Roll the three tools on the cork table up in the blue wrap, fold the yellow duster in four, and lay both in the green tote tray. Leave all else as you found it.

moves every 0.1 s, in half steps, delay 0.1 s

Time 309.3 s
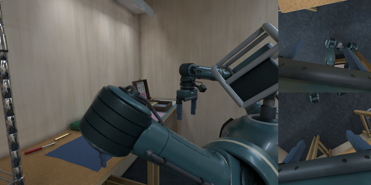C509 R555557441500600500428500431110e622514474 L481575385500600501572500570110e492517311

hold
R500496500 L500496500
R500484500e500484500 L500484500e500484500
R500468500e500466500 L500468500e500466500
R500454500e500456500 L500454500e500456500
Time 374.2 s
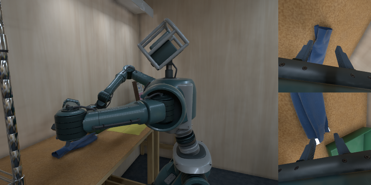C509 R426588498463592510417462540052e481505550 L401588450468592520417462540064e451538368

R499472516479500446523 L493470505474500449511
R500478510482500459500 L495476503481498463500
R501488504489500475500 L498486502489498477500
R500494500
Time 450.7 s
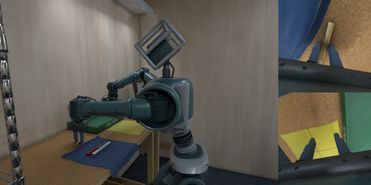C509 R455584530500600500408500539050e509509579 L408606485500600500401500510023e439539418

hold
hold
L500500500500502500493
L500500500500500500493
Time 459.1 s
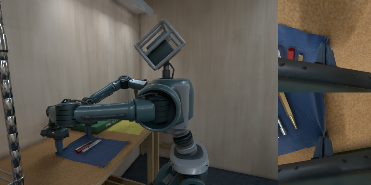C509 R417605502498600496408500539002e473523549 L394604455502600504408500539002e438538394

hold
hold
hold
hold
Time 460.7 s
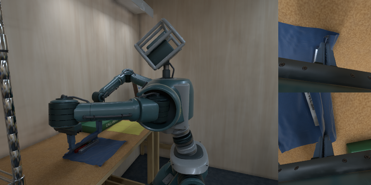C509 R439595493498600496408500539002e479511553 L417595444501600504408499539002e444531373

R532526484e495502493 L532528486
R530526486 L529528488
R518518492 L520516494
L507508497
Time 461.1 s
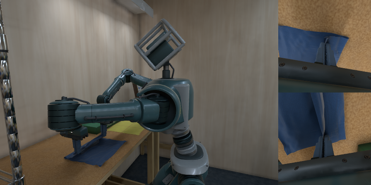C509 R446600490498600496408500539002e478511552 L424600441501600504408500539002e446532369

hold
hold
hold
R504502499500500500521 L507502497500500500521
R511502494500500500528 L513502495500500500528
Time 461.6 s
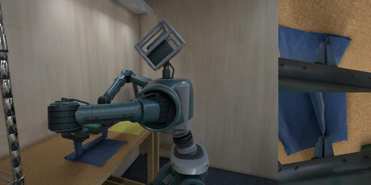C509 R447602490498600496408500539002e478512552 L425601441502600504408500539002e446532368

R525492489 L525494489
R536478483500500500535 L536478483500500500536
R554452479 L552450478
R569434474 L571432476
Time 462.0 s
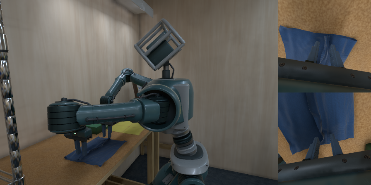C509 R452600488498600496408500539033e479510552 L430599439501600504408500539032e448531365

R593450469e520450492 L594450473
R605480469500500500500 L604480471
R583496477 L583496477
R550500486 L550500486
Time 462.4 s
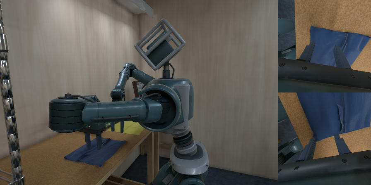C509 R471590482498600496408499540050e482500550 L448589433501600504408499539050e454528356

R522502494 L522502494
hold
L502500500
hold
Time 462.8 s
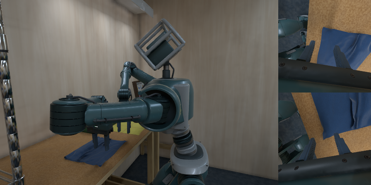C509 R477590480498600496408500539050e482499548 L455589431501600504408500539050e455528354

R500504500 L500504500
R496526501 L498526500
R493550503 L498550502
R493558505 L498558502
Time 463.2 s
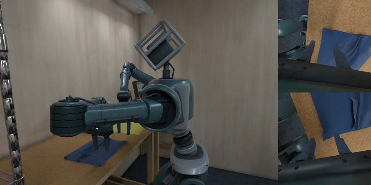C509 R477594480498600496408500540050e481500548 L455593431502600504408500539050e455529354

R495552503e481524486 L500552500
R498544502e483520486 L502544500
R498538500e484518488 L500536500
R498528500 L500526500
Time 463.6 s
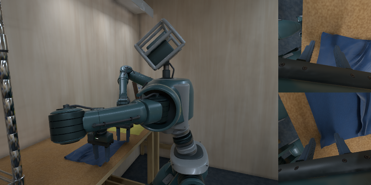C509 R476604481498600496408500540050e477506545 L455604431502600504408500539050e454534355

R500516500 L500516500
R500508500 L500508500
R500506502500500500490 L500506500500500500490
R497506503 L496504501500500498500
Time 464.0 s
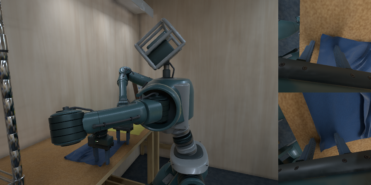C509 R476607480498600496408499540050e475508544 L455606431501600504408499539050e453536356

R493506505500500498483 L493504503500500498484
R491506504 L493504503
R493506505498500498490 L493504503498500498490
R491506504498500500490 L491504504498500498490
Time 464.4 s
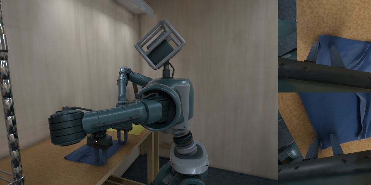C509 R475607481498600497408499540030e475508544 L453606432501600504408499539030e453536356

R493506505498500498490 L493504503498500498490
R493506505500500498490 L491506504500500498490
R495506505498500498494 L493506503500500498494
R493506505498500498495 L491506504500500498495
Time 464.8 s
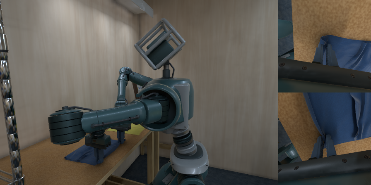C509 R472607482497600496408499539006e476508546 L451606433501600504408499539005e452536357

R491506506 L493506503
L493506503
hold
hold
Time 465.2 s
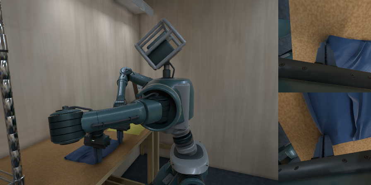C509 R471607482499600496408500539002e476509547 L450606433502600504408500539002e452536358

hold
R484468501 L482468500
R471432502 L465434501e505464495
R462418504 L456420505e502456502
R455424509 L451426510
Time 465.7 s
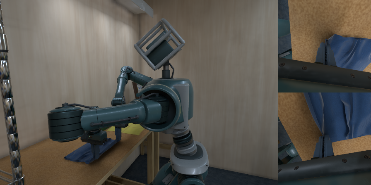C509 R468600483499600496408500540002e479506549 L446600434502600504408500539002e452532357

R437436517 L435436519
R424450529 L420450528
R417466535e506502511 L415466535
R414484537502500502500 L414482537500500502500
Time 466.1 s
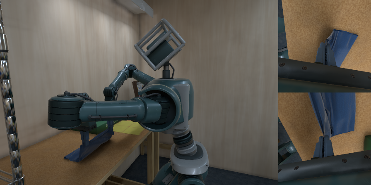C509 R455586486498600496408500539002e483503553 L433586437502600504408500539002e450526362

R414506537504500509500 L412504536502500509500
R416524537507500514500 L415526535507500516500
R425544533508500518500 L424546531508500520500
R437556527508500518500 L437558525508500520500e489520522
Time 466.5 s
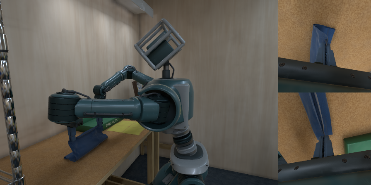C509 R437586494493600498408495539002e481506553 L415585445497600506408495539002e444527372

R457558519507500516500 L455558519507500516500
R471552512505500515500e484516486 L471552512505500513500
R482552508505500513500e485510485 L482554508505500513500
R487550505505500513500 L487552505505500513500
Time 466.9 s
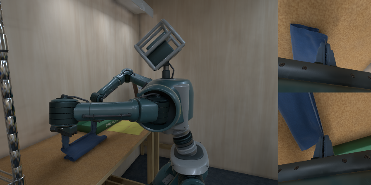C509 R427597498483599502409484539002e478511551 L405596450487599511409484539002e443532376

R493534503 L493534503504500509500
L498512502
hold
R500500500
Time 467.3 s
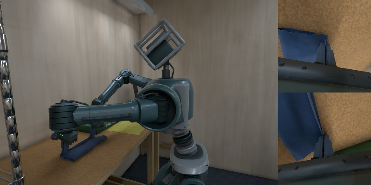C509 R424605499476597505411476538002e476513549 L402604451479597514411476538002e442535376

hold
R500500502500500500522 L498500500500500500521
R495498503 L494498501
R487496505502500500527 L487496505500500500525
R478488510 L478488510
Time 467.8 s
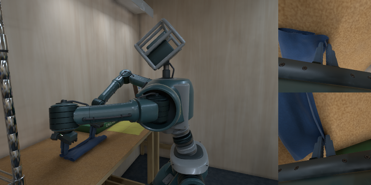C509 R424605500476597505411476538007e476513549 L402604451479597514411476538009e442535376

R475476511500500500534 L475476511500500500532
R493450503497500497500 L493448505498500498500
R521430488493500492540 L524430493498500491540
R562442468488500481500 L566440477495500476500
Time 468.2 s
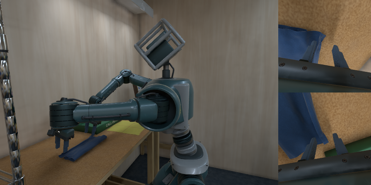C509 R420599501477597505411477538048e477512550 L398598452480597513411477538047e442533378

R589468456482500470529 L593468465491500465530
R576486461483500474500 L580486472492502470500
R546494475489500483500 L549494482496502481500
R523500489 L522498490498500491500
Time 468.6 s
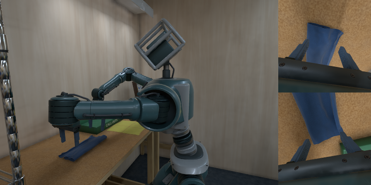C509 R435590494493600494408495540084e481509554 L414589447499600509408496539083e444529373

hold
hold
hold
R498526500e493508494 L502528502
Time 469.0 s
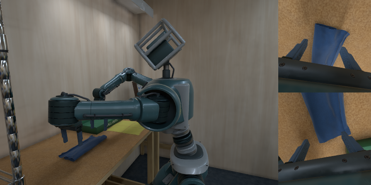C509 R438590492496600492408499540086e481509555 L416589446503600508408499539086e444529372

R498552502500500498503e486520491 L502554502
R498558502e485524493 L500558500
R498548502 L500548500
R500542500 L502542500
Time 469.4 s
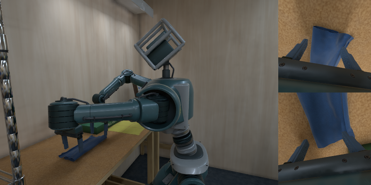C509 R438599493497600493408500540089e478513554 L416599446503600508408500539086e444532373

R500538500 L500538500
R500528500 L500530500
R500518500 L500518500
R500508500 L500508500
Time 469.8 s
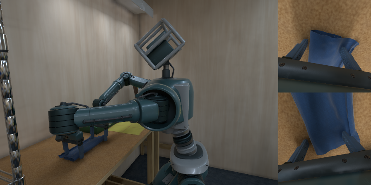C509 R437607493497600492408500540089e477517553 L417606446503600508408499539086e443536374

L500506500500500498503
hold
hold
R500502500500498500460 L500506500498500498460
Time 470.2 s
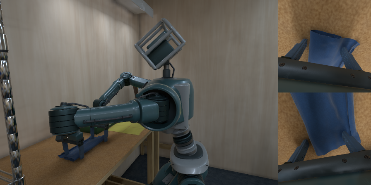C509 R438607492497600493408500540089e476517552 L417606446502600508408499539089e443537374

R500502500500498500460 L500506500498500498460
R500502500500500500460 L502506498498500498460
R500502500500500500460 L504506499498500498490
R500502500498500500460 L502506498498500498490
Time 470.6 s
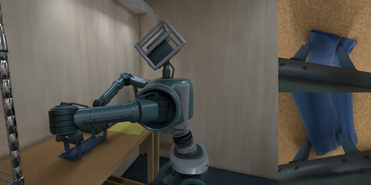C509 R438607493496600493408499539066e476517552 L416606446502600508408499539064e443537374

R500502500498500500490 L500506498500500498490
R500502500500500498490 L502506498500500498490
R500504498500500498490 L505506497498500498490
R498504500500500500490 L502506498499500496490
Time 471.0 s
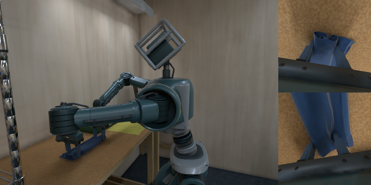C509 R437607493496600493408499539041e476517553 L416606446502600508408498539047e443537374

R502502500500500500490 L502506498499500496490
R502502500500500498490 L502506498498500498490
R500504500498500498490 L504506499498500498490
R500504500498500500490 L504506499498500498490
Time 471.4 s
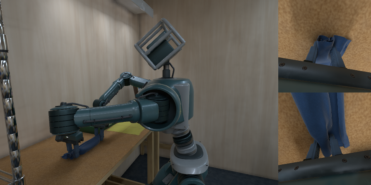C509 R437607493496600493408499539022e476517552 L416606446502600508408499539027e443537374

R502504500500500500490 L505506497498500498490
R502504500500500498492 L503506497500500498490
R502504500500500498494 L503506497500500498491
L503506497498500498494
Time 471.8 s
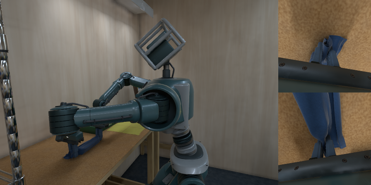C509 R437607492496600492408500539005e476517553 L416606446502600509408499540009e443537374

hold
hold
hold
R502504502500500500490
hold
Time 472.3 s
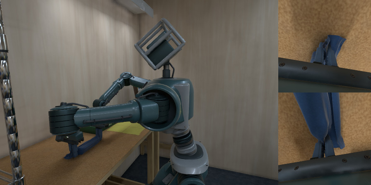C509 R437607492496600492408500539005e476517553 L416606446503600508408499540006e443537374

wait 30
L500500500500500500500
hold
hold
hold
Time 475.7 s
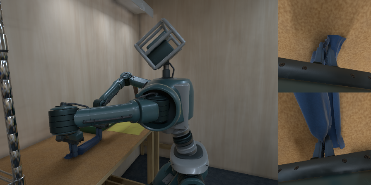C509 R437607492496600492408499539004e477517553 L417606447502600509408499540006e443537374

L500500500
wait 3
L500500500500500500506
hold
hold
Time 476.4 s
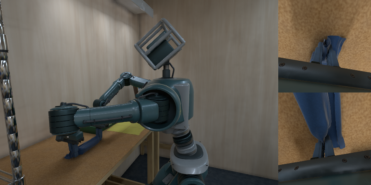C509 R437607492496600492408499539004e477517553 L417606447503600508408499540012e443537374

hold
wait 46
L500500500500500500494
L498500500500500500494
hold
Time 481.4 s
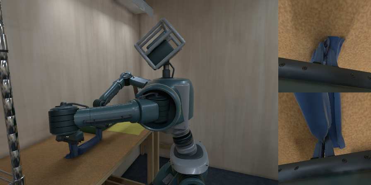C509 R437607492496600492408499539004e477517553 L417606447503600508408499540007e443537374

L500502500
L500502500
hold
L500500500500500500490
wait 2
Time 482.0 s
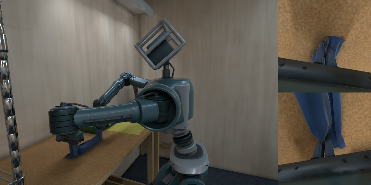C509 R437607492496600492408499539004e477517553 L417606447502600509408499540004e443537374

hold
R502490500 L499492496498500498500
R502476500 L499482494
R500468500 L499474494
R500466500 L499470496
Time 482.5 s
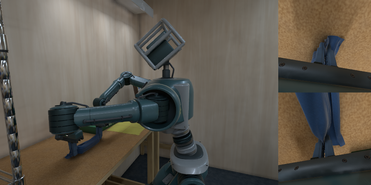C509 R438604492496600492408500539004e477516553 L417604446504600508408500540004e443536373

R500466500 L498470498
R500468502 L498472498
R500476500 L498478498
R502486500 L498486500
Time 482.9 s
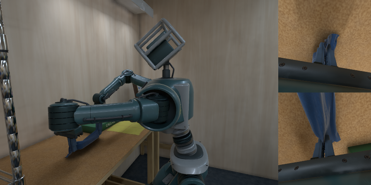C509 R438597492496600492408500539004e479513554 L416598445504600508408500540004e444533372

L500494500
L500498500
hold
hold
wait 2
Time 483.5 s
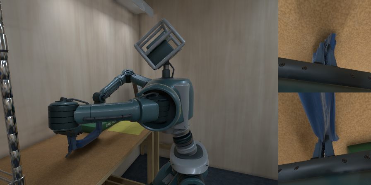C509 R438596492496600492408500539004e479512554 L416596445504600508408500540004e444533372

R507480497495500487500 L507478495494500489500
R515462495489500473500 L516458493489500475500
R520452494488500469500 L517448496486500470500
R520454492488500471500 L517450496485500472500
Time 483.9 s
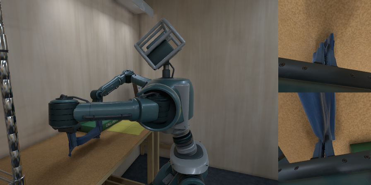C509 R440591492508599487409513539004e479513555 L418591445515599503409513539004e443531375

R514466493490500479500 L511462494490500479500
R509480496495500487500 L507478497495500487500
R504490499497500493500 L504490499
hold
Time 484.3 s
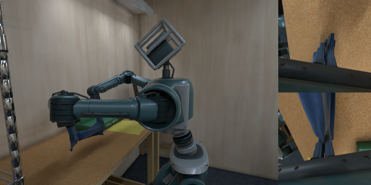C509 R442584490522596482412527538004e479514555 L421584444528596497412527538004e442529380

R500500500
hold
hold
hold
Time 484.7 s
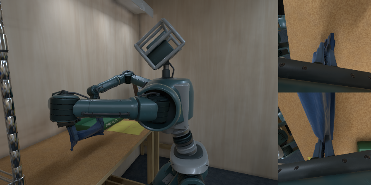C509 R442584490522596481412528538004e479514555 L421584444528596497412527538004e442528380

R489522506 L489520504
R477544511 L478542510
R470550514502500502500 L468550514500500500500
R468542514e490516490 L466544513501500504500
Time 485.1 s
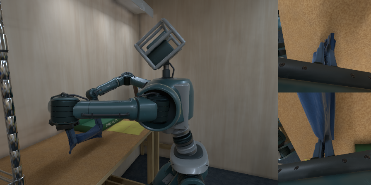C509 R439591492522596482412528538004e478517555 L418590445528596497412527538004e441531382

R466536515503500507500 L466536513503500507500
R464532517504500509500 L464530515504500509500
R463530519504500511500 L462530516504500511500
R466528517505500513500 L464530517505500513500
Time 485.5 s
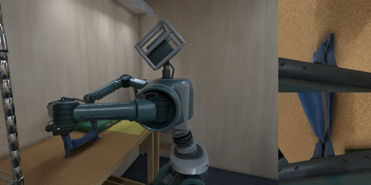C509 R431598495517597484410522539004e475521553 L410598449523597499410522538004e439535387

R466526513511500525500 L466526513511500525500e503500486
R473520511515500534500 L473520511515500534500
R484510507511500525500 L485510505511500525500
hold
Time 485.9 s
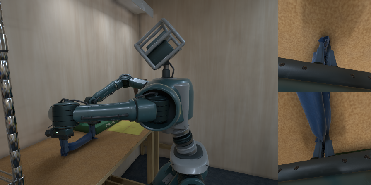C509 R425603497498600491408502539004e475520552 L404603451505600507408502539004e440536385

L500500500502500502500
R500500500500500500500
L500498500
hold
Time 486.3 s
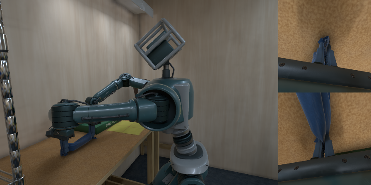C509 R425604498497600492408500540004e475519552 L403603451503600508408500539004e440536383

R502500500500500500520 L500500500500500500520
R502498500 L500498500
R500494500500500500527 L500494500500500500520
R500480500 L500480500
